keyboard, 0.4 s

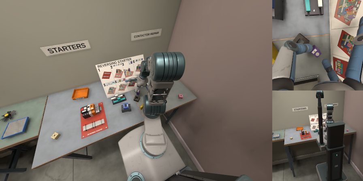R 18 611 515, -20 97 10, 45 0 89, 45, tips 0 -32 157, 124 0 138, 0 32 157, -124 0 138. Base. Camera 697, 0 78 63, 100 0 0

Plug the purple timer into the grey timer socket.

> d2 f3 w1 e1
